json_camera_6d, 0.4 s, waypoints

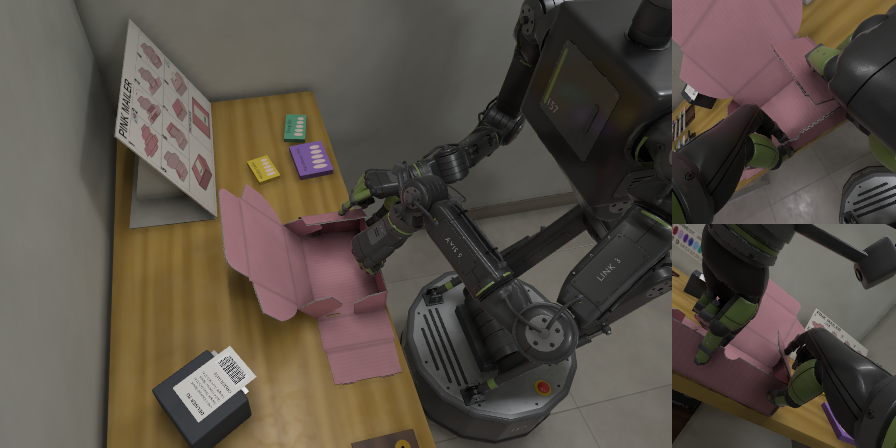R 46 -16 1113, -61 64 47, -74 -27 -61, 42, tips 15 8 125, 14 87 125, 6 43 74, -10 40 66, -22 40 59. L 80 83 1073, 16 61 78, 97 -25 0, 0, tips 15 -39 124, 17 -51 125, 6 -46 63, -10 -43 56, -22 -42 51. Base. Camera 1680, 4 -64 -77
{"right": {"position": [0.046, -0.016, 1.113], "rotation": [0.266, 0.723, -0.638, -0.743, -0.268, -0.613], "gripper": 0.042, "thumb": [0.015, 0.008, 0.125], "index": [0.014, 0.087, 0.125], "middle": [0.006, 0.043, 0.074], "ring": [-0.010, 0.040, 0.066], "little": [-0.022, 0.040, 0.059]}, "left": {"position": [0.080, 0.083, 1.073], "rotation": [-0.196, -0.755, 0.625, 0.968, -0.250, 0.002], "gripper": 0.000, "thumb": [0.015, -0.039, 0.124], "index": [0.017, -0.051, 0.125], "middle": [0.006, -0.046, 0.063], "ring": [-0.010, -0.043, 0.056], "little": [-0.022, -0.042, 0.051]}, "base": [0.000, 0.000, 0.000]}

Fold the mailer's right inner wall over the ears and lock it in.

{"right": {"position": [0.040, -0.008, 1.114], "rotation": [0.282, 0.742, -0.608, -0.793, -0.176, -0.583], "gripper": 0.042, "thumb": [0.015, 0.008, 0.125], "index": [0.015, 0.085, 0.125], "middle": [0.006, 0.043, 0.074], "ring": [-0.010, 0.040, 0.066], "little": [-0.021, 0.040, 0.059]}, "left": {"position": [0.081, 0.088, 1.080], "rotation": [-0.191, -0.755, 0.627, 0.969, -0.249, -0.004], "gripper": 0.000, "thumb": [0.022, -0.073, 0.106], "index": [0.023, -0.022, 0.108], "middle": [0.006, -0.045, 0.063], "ring": [-0.011, -0.042, 0.057], "little": [-0.022, -0.042, 0.051]}, "base": [0.000, -0.001, 0.000]}
